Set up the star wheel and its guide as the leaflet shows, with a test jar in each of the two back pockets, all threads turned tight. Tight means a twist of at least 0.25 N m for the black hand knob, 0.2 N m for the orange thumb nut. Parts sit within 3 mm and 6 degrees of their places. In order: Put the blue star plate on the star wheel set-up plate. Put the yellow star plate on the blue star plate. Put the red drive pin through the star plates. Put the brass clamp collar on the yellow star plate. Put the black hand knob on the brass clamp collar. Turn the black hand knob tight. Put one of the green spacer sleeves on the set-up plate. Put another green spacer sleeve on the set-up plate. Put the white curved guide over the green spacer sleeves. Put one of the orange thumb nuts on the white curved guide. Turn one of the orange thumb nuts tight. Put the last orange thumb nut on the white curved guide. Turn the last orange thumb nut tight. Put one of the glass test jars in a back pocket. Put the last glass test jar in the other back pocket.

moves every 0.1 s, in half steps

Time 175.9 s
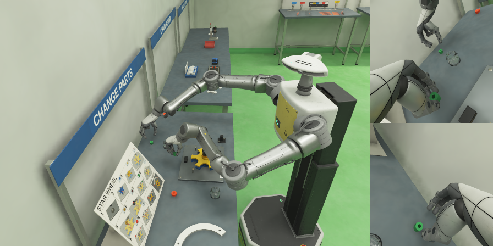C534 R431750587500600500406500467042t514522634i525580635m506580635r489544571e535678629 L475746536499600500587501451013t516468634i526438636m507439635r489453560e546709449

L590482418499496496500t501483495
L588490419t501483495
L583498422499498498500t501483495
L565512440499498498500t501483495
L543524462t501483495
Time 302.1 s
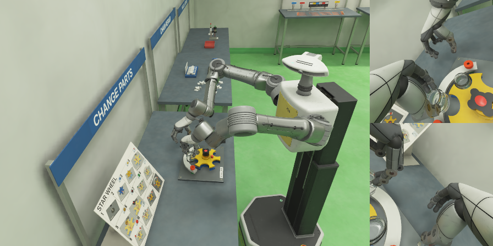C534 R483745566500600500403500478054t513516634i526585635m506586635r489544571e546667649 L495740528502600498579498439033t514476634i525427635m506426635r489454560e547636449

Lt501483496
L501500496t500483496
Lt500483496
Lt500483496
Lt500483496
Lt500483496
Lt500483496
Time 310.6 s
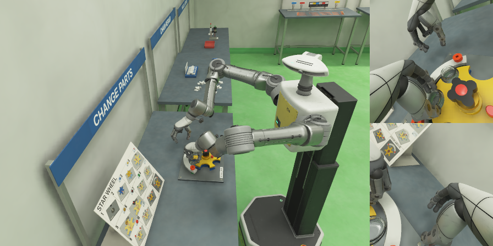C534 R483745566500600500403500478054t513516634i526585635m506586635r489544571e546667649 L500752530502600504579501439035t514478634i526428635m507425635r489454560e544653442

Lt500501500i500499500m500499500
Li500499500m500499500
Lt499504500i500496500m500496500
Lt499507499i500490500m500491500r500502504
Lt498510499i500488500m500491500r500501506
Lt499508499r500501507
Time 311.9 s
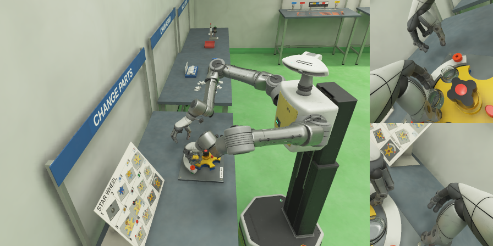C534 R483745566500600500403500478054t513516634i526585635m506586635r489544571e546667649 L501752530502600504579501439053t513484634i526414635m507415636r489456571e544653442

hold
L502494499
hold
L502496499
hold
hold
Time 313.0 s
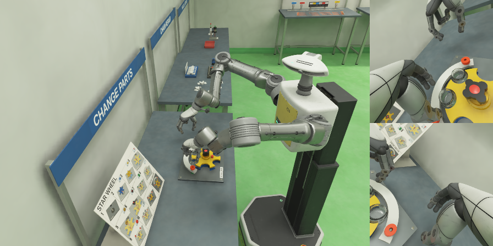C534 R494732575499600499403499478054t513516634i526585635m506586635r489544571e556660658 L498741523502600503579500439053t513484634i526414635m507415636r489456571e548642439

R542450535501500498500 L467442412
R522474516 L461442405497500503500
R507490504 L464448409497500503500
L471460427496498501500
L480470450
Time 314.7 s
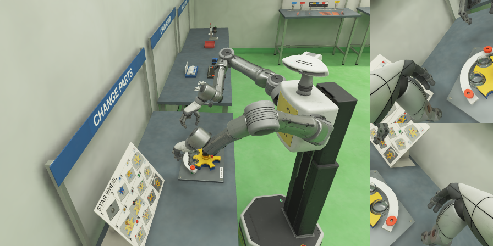C534 R498727579500600500403500478054t513516634i526585635m506586635r489544571e562655663 L488727499500600500579500439053t513484634i526414635m507415636r489456571e559624434

hold
hold
hold
hold
hold
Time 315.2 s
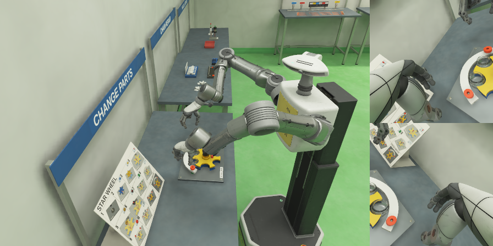C534 R498727579500600500403500478054t513516634i526585635m506586635r489544571e562655663 L488727499500600500579500439053t513484634i526414635m507415636r489456571e559624434

done
